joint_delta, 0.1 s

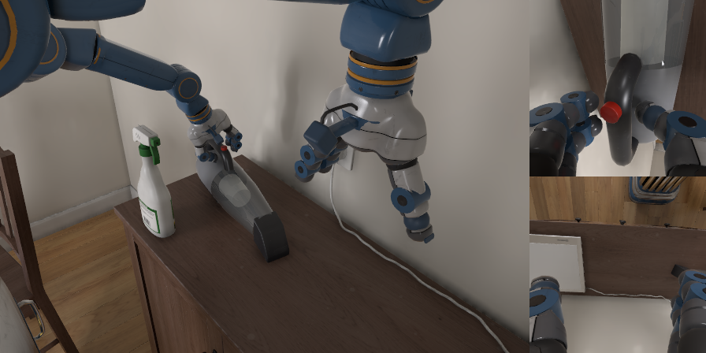R joints 0 24 -11 73 -16 81 -97, 502 -328 1237, 0 0 -100, 0 100 0, 115, tips 0 -72 116, 15 70 117, -15 70 117. L joints 13 67 5 53 -29 34 -6, 717 265 940, 42 -2 -91, -89 16 -42, 34, tips 0 29 116, 15 -28 117, -15 -28 117. Torso joints 267. Camera 176 -558 1511, 53 64 -56, 77 -64 0

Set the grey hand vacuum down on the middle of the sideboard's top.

L501504500499500498499490t500494500i500505500m500505500
